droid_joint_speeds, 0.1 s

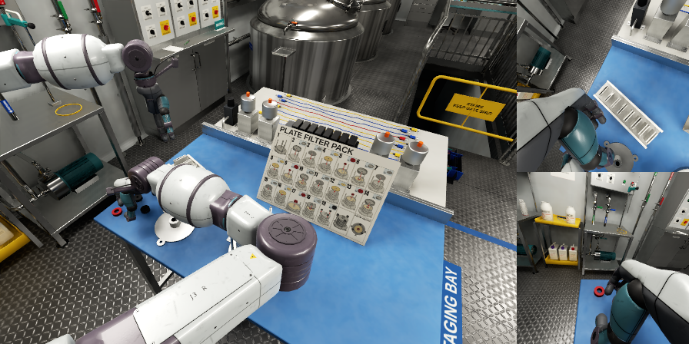R joints 108 27 -95 114 83 -45 26, 518 182 61, -32 12 -94, 39 92 -2, 26, tips 24 26 134, 25 90 136, 9 54 93. L joints 132 43 -98 88 108 -90 104, 757 151 252, -36 -61 -71, -36 -61 71, 53, tips 21 -21 153, 30 -95 155, 5 -95 154. Torso joints 439. Base. Camera 243 -471 773, 65 34 -68, 48 -88 2

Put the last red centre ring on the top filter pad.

[-0.06, -0.25, 0.01, -0.19, 0.03, -0.02, -0.03, 0.78, 0.000, 0.000, 0.000, 0.000, 0.000, 0.000, 0.000, 0.000, 0.000, -0.01, 0.00, 0.00, 0.00, 0.00, 0.01, 0.01, 0.55, 0.000, 0.000, 0.000, 0.000, 0.000, 0.000, 0.000, 0.000, 0.000, 0.004, 0.000, 0.000, 0.00]
